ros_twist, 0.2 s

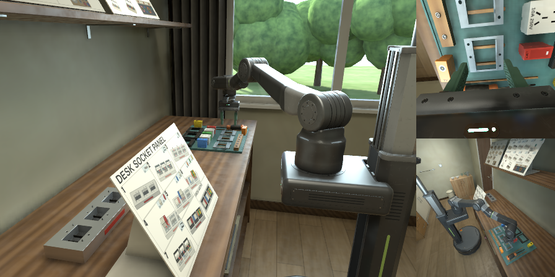R 449 -676 76, 0 0 -100, 100 0 0, 62. Base. Camera 213 969 541, 20 -93 -32, -98 -21 0

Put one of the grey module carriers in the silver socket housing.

twist: {linear: {x: -0.004, y: 0.004, z: -0.016}, angular: {x: 0.00, y: 0.00, z: 0.00}}
gripper: {position: 0.062}
cmd_vel: {linear: {x: 0.000, y: 0.000}, angular: {z: 0.00}}
